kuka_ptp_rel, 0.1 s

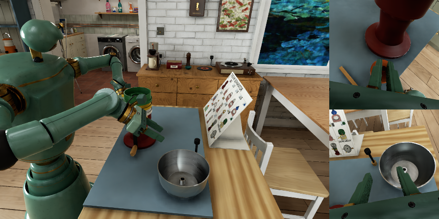R joints 105 51 -87 109 -149 71 39, 654 -209 203, 78 14 -60, 17 -99 -1, 50. L joints 104 67 -112 137 -143 32 30, 453 130 86, 46 -64 -61, -81 -58 0, 10. Torso joints 239. Base. Camera 720 -783 593, -8 89 -45, 100 9 1

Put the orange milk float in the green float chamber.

L: PTP_REL {A1 4.00, A2 0.39, A3 1.05, A4 0.54, A5 6.38, A6 1.95, A7 -3.40}
L: GRIP(6.9)
